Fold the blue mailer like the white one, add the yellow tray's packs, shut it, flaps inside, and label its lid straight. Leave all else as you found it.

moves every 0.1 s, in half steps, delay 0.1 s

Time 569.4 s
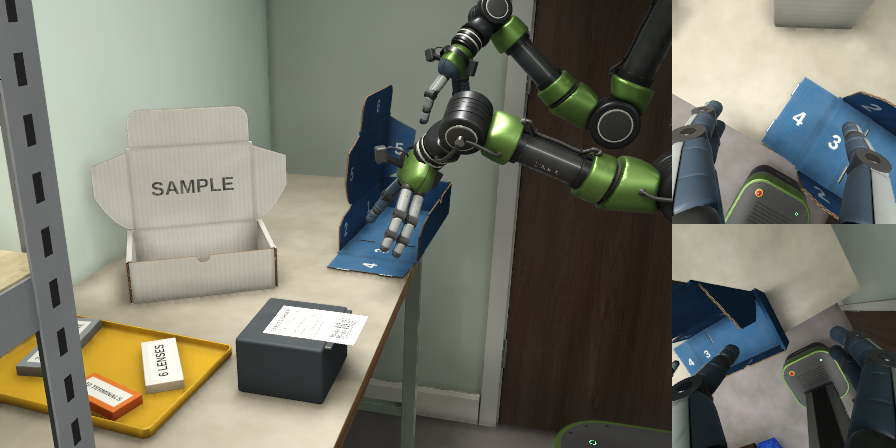C520 R555571615476597505565512575100t500441645i512558647m488558647e645572609 L514603520451587492483500599126t500575646i512426647m488426647e625574498

L411566496491508495500
L432568506491508495500
L461562508
L486550505
L508532499
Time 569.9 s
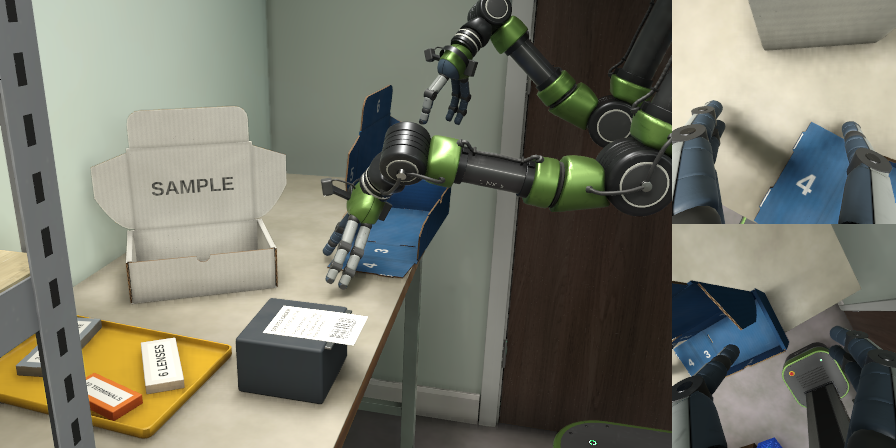C520 R555571615477597505565512575100t500441645i512558647m488558647e645572609 L497617520454588490489505599126t500576645i512426647m488426647e611571499

R501502494 L524522494
R490518463506508495500 L533522491
R481534425511516493500 L539522490t500497501
R474544398515520491500 L543522488
R472550394515522493500 L543522486t500495502
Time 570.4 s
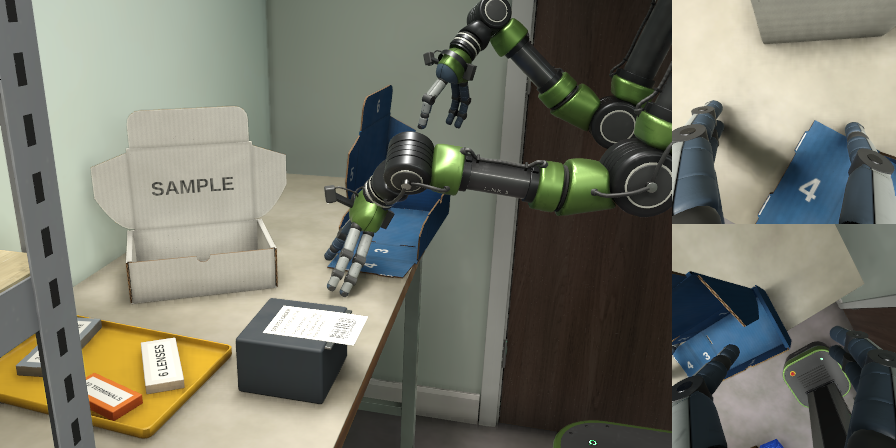C520 R553574608480597510570507571100t500441645i512558647m488558647e645572605 L500618519452587491489504599126t500579644i512426647m488424646e616572498

R461562409511522493500 L535520489t500493503m500502501
R451576430508522495500 L526518494m500503501
R441586447506520495500 L508498501t500491504
R440586458504520498500 L491478511500498496500t500490504
R457560472 L467462529506492501500t500490504m500504501
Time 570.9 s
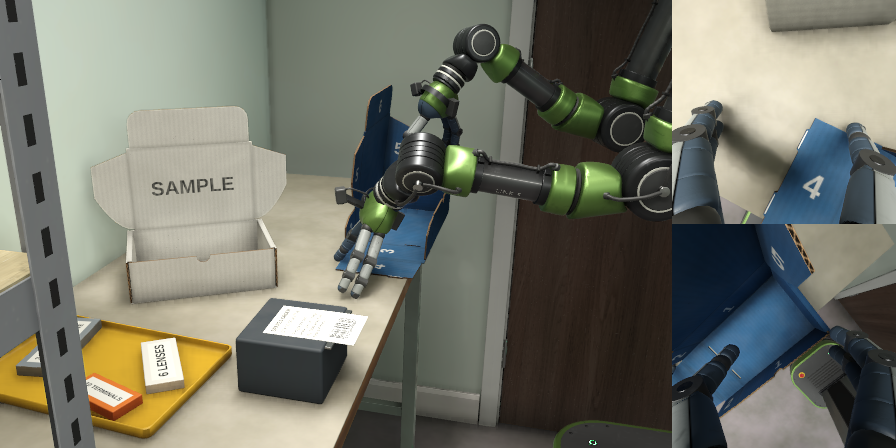C520 R543590591488597520580498559100t500441645i512558647m488558647e641571598 L504618518453588490488504599126t500578644i512426647m488425646e617573498

R481530486 L448454543511486507500t500493503m500501501
L458466540511486507500t500502500m500499500
R502500502 L478480524t500505499
Lt500505498
hold
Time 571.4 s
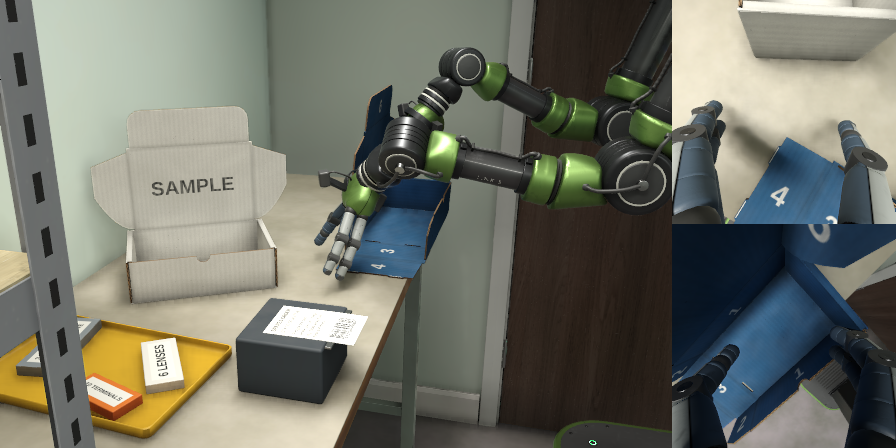C520 R539596588489597521583497556100t500441645i512558647m488558647e640571598 L496611524451587491481499598126t500574647i512426647m488426647e612571500

hold
hold
hold
R504498502
R504496504
L502498500
